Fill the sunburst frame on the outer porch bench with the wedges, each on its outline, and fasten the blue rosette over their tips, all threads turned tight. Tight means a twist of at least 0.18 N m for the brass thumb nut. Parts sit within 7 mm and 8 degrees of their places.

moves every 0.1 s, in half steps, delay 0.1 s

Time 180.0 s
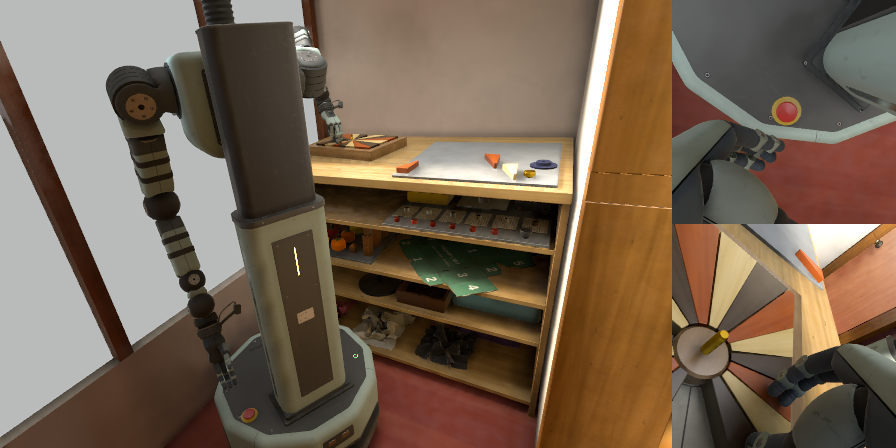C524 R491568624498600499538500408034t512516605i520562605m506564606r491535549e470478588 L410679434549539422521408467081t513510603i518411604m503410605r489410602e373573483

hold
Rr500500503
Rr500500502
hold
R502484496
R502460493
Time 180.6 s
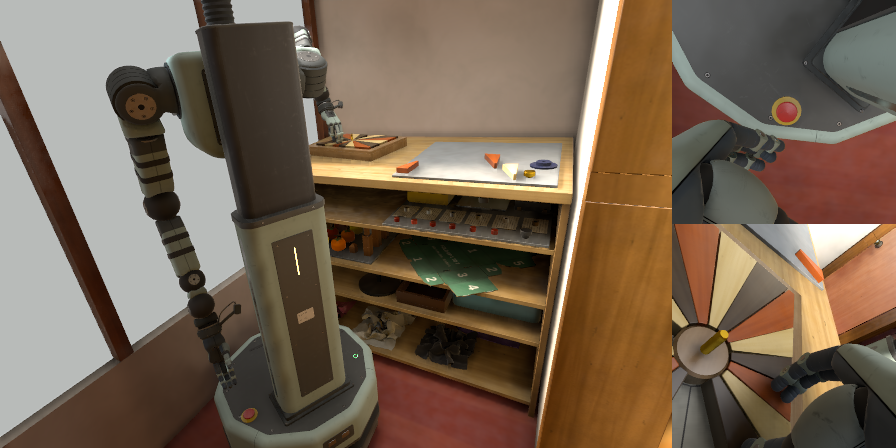C524 R491568624498600499538500408042t513512605i520566605m506566606r492533555e470478588 L410679434549539422521408467081t513510603i518411604m503410605r489410602e373573483

R513442476500496503500
R532440444498492504500
R551454415498488504500e493430461
R562474397497486505500e493440461
R569486389497484505500e488456468
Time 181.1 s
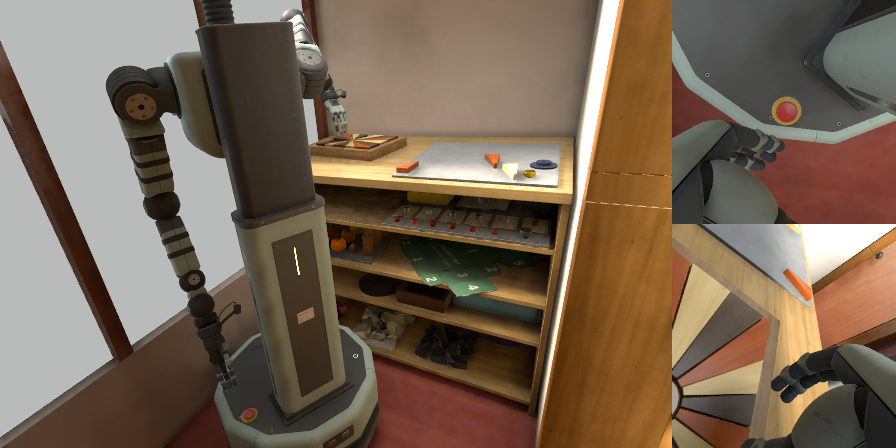C524 R498556614496600498543500410042t513512605i520566605m506566606r492533555e469464582 L410679434549539422521408467081t513510603i518411604m503410605r489410602e373573483

R570494388497484505500
R569496389494484505500
R570498388494486505500
R570496388495486504500
R570496388495484504500
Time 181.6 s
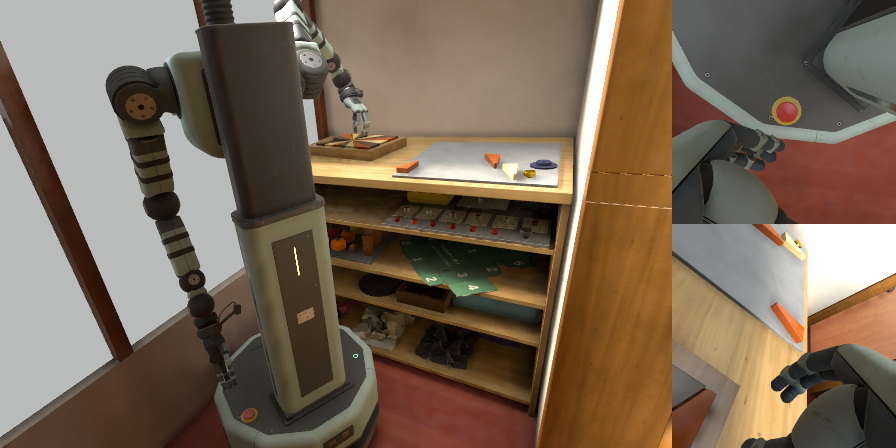C524 R516555585490599494555500416042t513512605i520566605m506566606r492533556e467456575 L410679434549539422521408467081t513510603i518411604m503410605r489410602e373573483

R570496388494484505500
R570498388494484505500e526510512
R570500388494484505500e537514516
R569500389494484505500e554514517
R564510393494486505500
